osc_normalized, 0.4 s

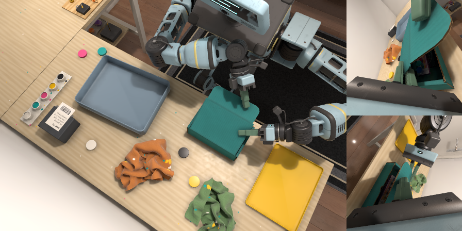R 420 208 181, 47 57 -67, 41 54 74, 0. L 505 248 124, 40 -84 -35, -56 7 -82, 7. Base. Camera 889 240 1124, -28 -24 -93, -54 84 -5

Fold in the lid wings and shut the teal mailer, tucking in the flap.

[0.009, -0.007, -0.223, 0.000, 0.000, 0.000, 1.00, 0.000, 0.000, 0.000, 0.000, 0.000, 0.000, 1.00, 0.000, 0.000, 0.000]
